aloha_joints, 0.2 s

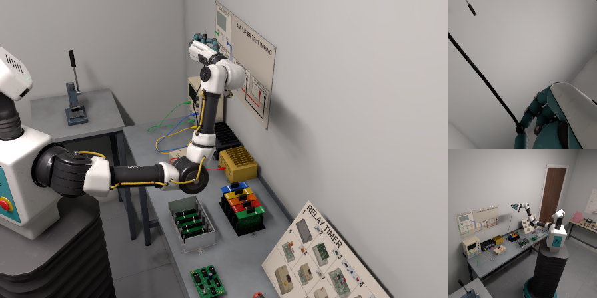R joints 63 39 95 104 -65 -125, 588 -256 682, 88 35 32, -35 93 -8, 2, tips 17 34 107, 18 57 108, 6 44 65, -10 42 59, -21 41 53. Torso joints 451. Base. Camera -593 -932 1207, 73 36 -58, 47 -88 3
[1.108, 0.678, 1.652, 1.821, -1.135, -2.186, 0.02, 0.017, 0.034, 0.107, 0.018, 0.057, 0.108, 0.006, 0.044, 0.065, -0.010, 0.042, 0.059, -0.021, 0.041, 0.053, 0.451, 0.000, 0.000, 0.000]

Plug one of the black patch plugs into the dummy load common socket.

[1.106, 0.503, 1.708, 1.621, -1.160, -2.103, 0.00, 0.017, 0.037, 0.105, 0.019, 0.054, 0.105, 0.006, 0.044, 0.066, -0.010, 0.042, 0.059, -0.021, 0.041, 0.053, 0.451, 0.000, 0.000, 0.000]
